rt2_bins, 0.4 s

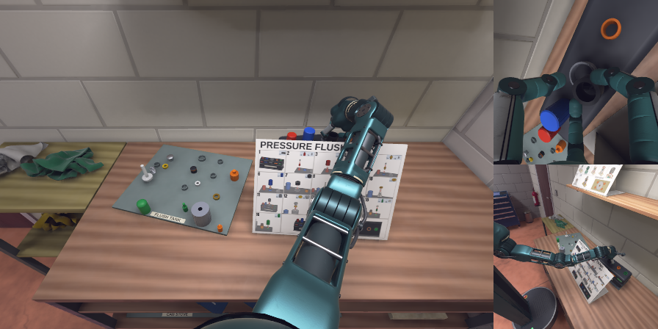R 743 -305 196, 51 1 -86, -86 0 -51, 37, tips 0 -23 150, 25 15 152, -25 14 152. Base. Camera 112 0 651, 71 0 -70, 0 -100 0

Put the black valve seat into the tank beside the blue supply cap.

0 138 129 125 128 128 128 217 128 128 128 128 128 128 128 128 128 128 128 128
